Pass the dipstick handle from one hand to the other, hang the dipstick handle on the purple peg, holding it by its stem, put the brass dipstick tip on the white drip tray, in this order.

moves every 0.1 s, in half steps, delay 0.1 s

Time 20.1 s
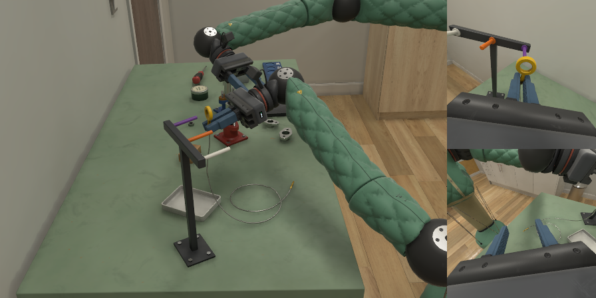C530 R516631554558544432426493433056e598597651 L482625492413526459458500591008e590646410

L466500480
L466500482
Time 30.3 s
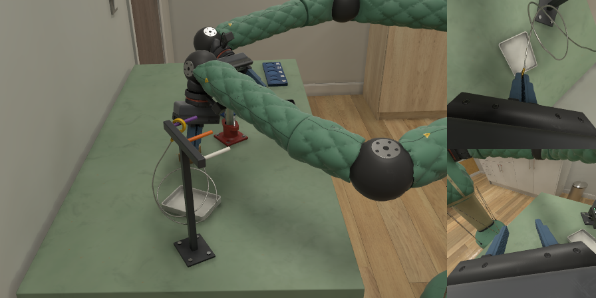C530 R516631554558544432426493433056e598597651 L471657516483597480413476458004e570620437

L486566490502492494500
L496544494
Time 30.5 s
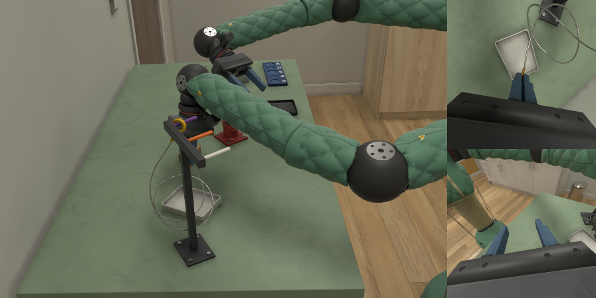C530 R516631554558544432426493433056e598597651 L468665515487597480414479454004e569622440

L502528496500498498500
L502510498500498500500
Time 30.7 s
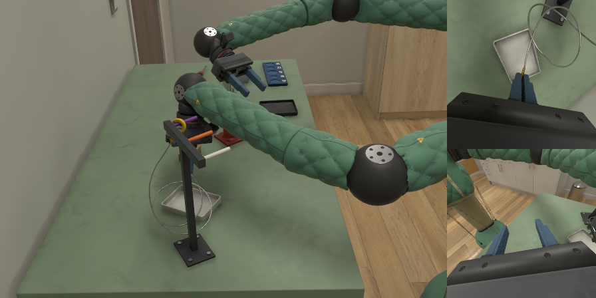C530 R516631554558544432426493433056e598597651 L468670514488597480414480453004e569624440

hold
L502496502
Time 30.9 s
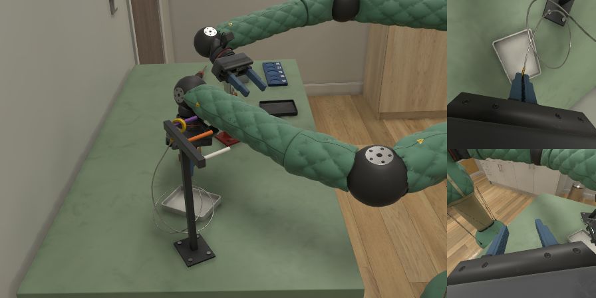C530 R516631554558544432426493433056e598597651 L467671514488597480414480453004e569625441

hold
hold
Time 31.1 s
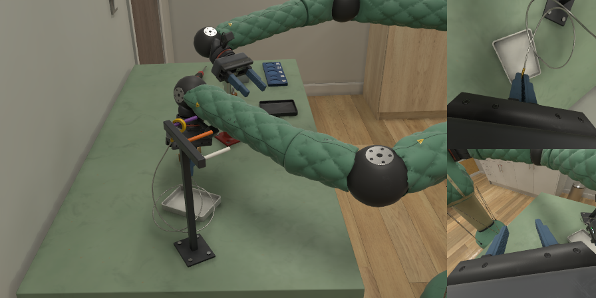C530 R516631554558544432426493433056e598597651 L467671514488597480414480452004e569625440

hold
hold
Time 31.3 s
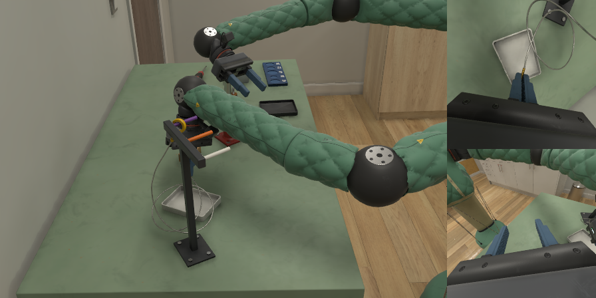C530 R516631554558544432426493433056e598597651 L467671514488597480414480452004e569625441

hold
hold
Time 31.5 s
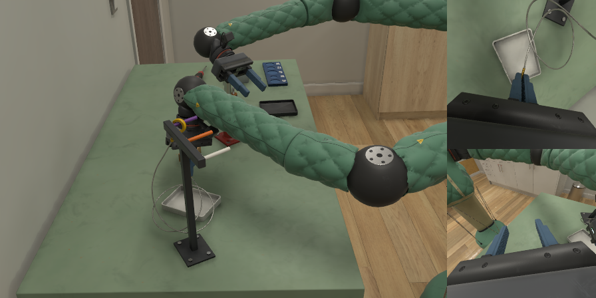C530 R516631554558544432426493433056e598597651 L467671514488597480414480452004e569625441

hold
L502504500502500498500
L500516500502498494500
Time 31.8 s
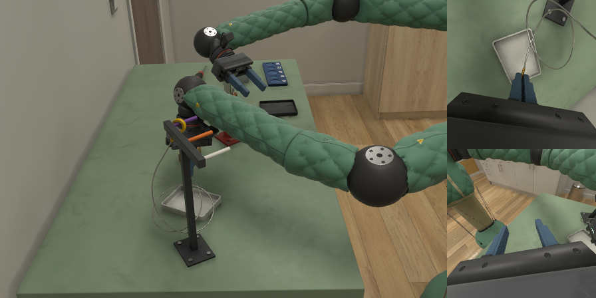C530 R516631554558544432426493433056e598597651 L467671514488597480414480452004e569625441

L496534500506498490500
L494548500508496486500
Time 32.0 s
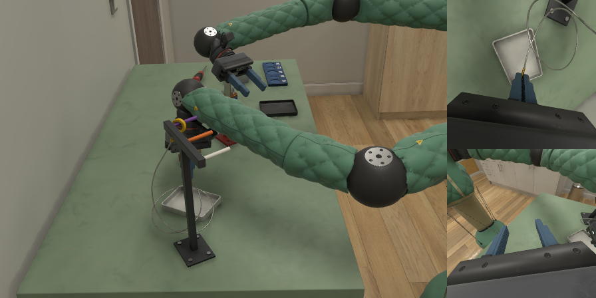C530 R516631554558544432426493433056e598597651 L467674514491598481414483452004e569626441

L496558498510496484500
L498558500508498486500
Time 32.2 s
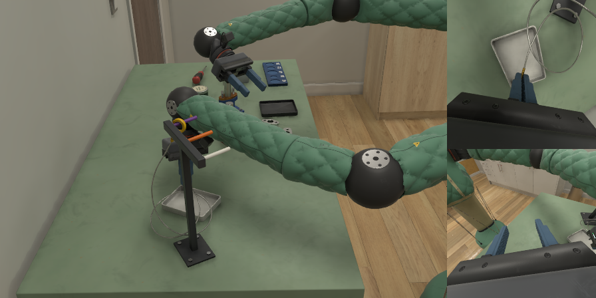C530 R516631554558544432426493433056e598597651 L466679514497599485414490450004e569629443

L500542502504498492500
L502528500
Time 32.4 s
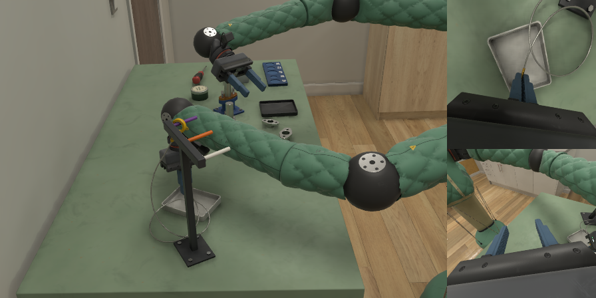C530 R516631554558544432426493433056e598597651 L466686514502599488414495449004e569632446

L504518500500500500500
L504508500
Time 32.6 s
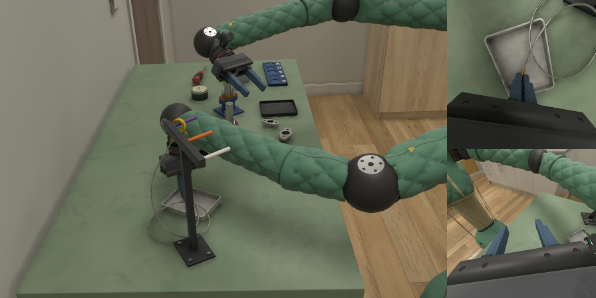C530 R516631554558544432426493433056e598597651 L466689513503599488414496449004e569633447

L502500502
hold
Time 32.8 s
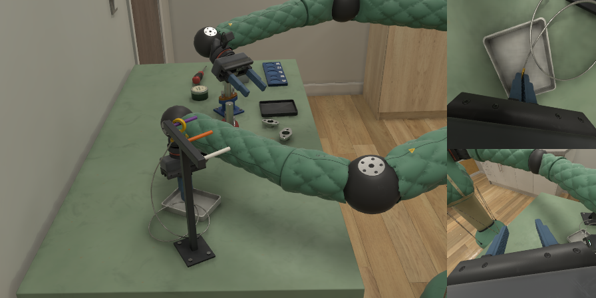C530 R516631554558544432426493433056e598597651 L466689513502599488414496449004e569634447

hold
hold
L504496502500500500517
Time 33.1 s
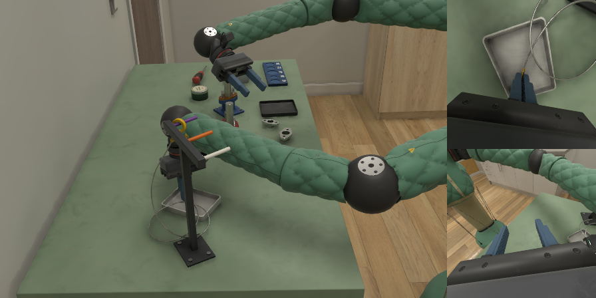C530 R516631554558544432426493433056e598597651 L466690513502599488414496449004e569634447

hold
hold
hold
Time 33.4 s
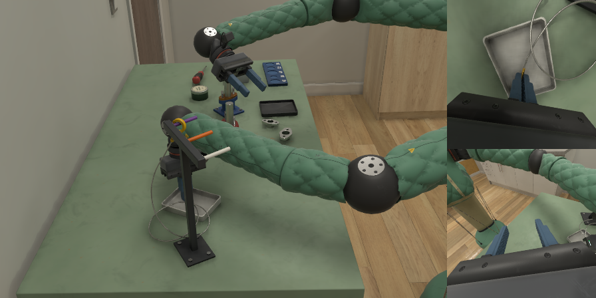C530 R516631554558544432426493433056e598597651 L466690514503599488414496449008e569634447

hold
hold
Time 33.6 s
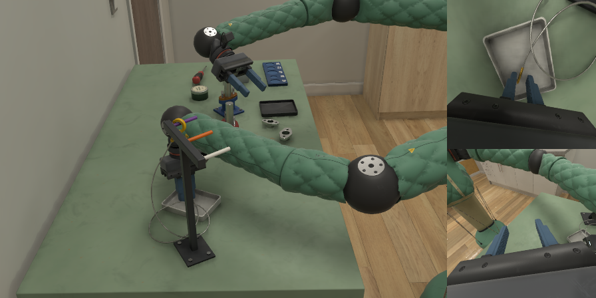C530 R516631554558544432426493433056e598597651 L466690514503599488414496449021e569634447

L502494502
L502488502
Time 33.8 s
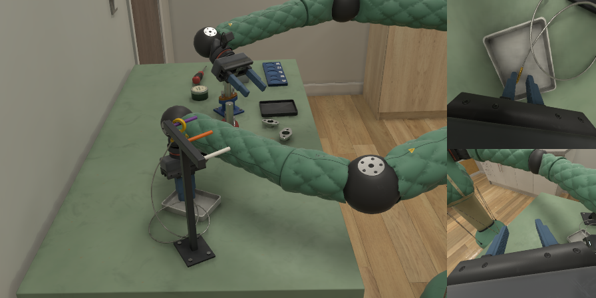C530 R516631554558544432426493433056e598597651 L466690514503599488414496449021e569634447

L500472504e490488528
L500454510e488480530
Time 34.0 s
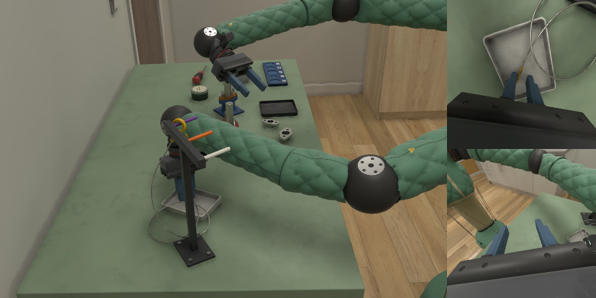C530 R516631554558544432426493433056e598597651 L466689514503599488414496449021e569634447

L496436518e484474540
L490422526e480468554
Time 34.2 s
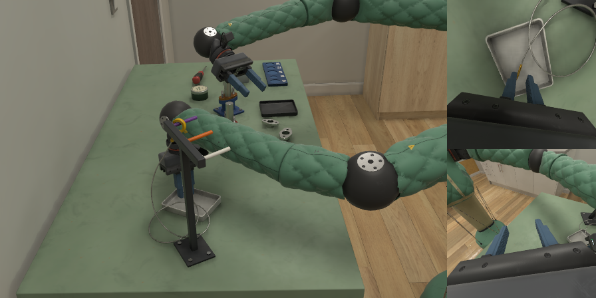C530 R516631554558544432426493433056e598597651 L465685514502599488414496449021e568631447

L484414532500500500530
L482422534
